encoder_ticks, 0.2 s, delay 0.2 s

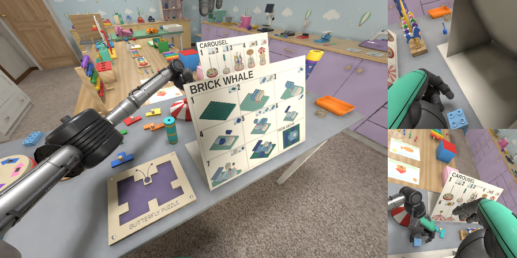R joints 138 15 -74 77 -99 103 -119, 545 13 394, 0 0 -100, 100 0 0, 96, tips 15 -12 123, 21 106 124, 4 106 125, -13 107 122, -28 104 102. L joints 90 9 -57 41 99 -81 -31, 635 -19 58, -42 -20 -88, -43 90 0, 33, tips 15 -13 124, 15 -80 125, 6 -43 74, -10 -41 66, -22 -39 59. Torso joints 128. Base. Head 5 28. Camera 216 7 402, 71 8 -70, 8 -100 -3
3616,2213,1202,2926,924,3215,694,96,15,-12,123,21,106,124,4,106,125,-13,107,122,-28,104,102,3077,2146,1400,2510,3177,1127,1699,33,15,-13,124,15,-80,125,6,-43,74,-10,-41,66,-22,-39,59,128,0,0,2048,2104,2367

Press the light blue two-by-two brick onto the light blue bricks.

3616,2214,1202,2927,925,3214,694,96,15,-12,123,21,106,124,4,106,125,-13,107,122,-28,104,102,3073,2139,1400,2498,3175,1130,1686,33,15,-13,124,15,-79,125,6,-43,74,-10,-41,66,-21,-39,59,128,0,0,2048,2104,2367
